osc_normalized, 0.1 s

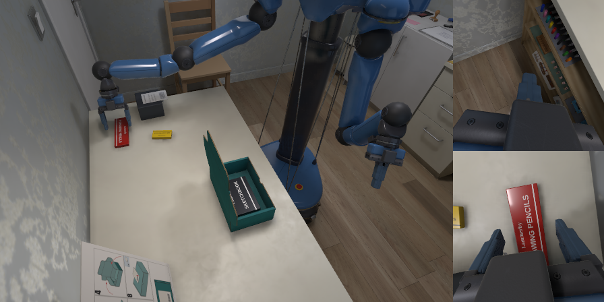R 643 -578 56, 23 25 -94, 73 -68 0, 84. L 460 403 130, 59 16 -79, 28 -96 1, 0. Base. Camera 1148 254 825, -59 -35 -73, -52 85 1

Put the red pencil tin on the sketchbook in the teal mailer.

[-0.022, -0.015, -0.068, 0.000, 0.001, -0.014, -0.79, 0.000, 0.000, 0.000, 0.000, 0.000, 0.000, 1.00, 0.000, 0.000, 0.000]
